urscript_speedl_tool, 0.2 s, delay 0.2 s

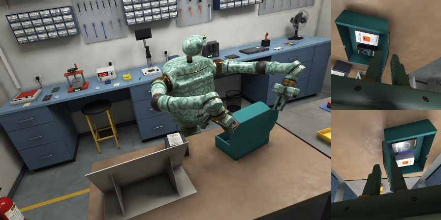R 223 571 790, 41 89 20, -49 3 87, 20. L 528 574 956, -39 89 -22, 47 -2 -88, 20. Base. Camera 785, -6 47 88, 99 14 0

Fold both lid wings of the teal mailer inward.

speedl(in_tool([-0.001, 0.000, 0.006, 0.00, 0.00, 0.00]), a=5) # right
rq_move(255) # right
speedl(in_tool([-0.003, 0.001, 0.010, 0.00, 0.00, 0.00]), a=5) # left
rq_move(255) # left
set_base([0.000, 0.000, 0.00])
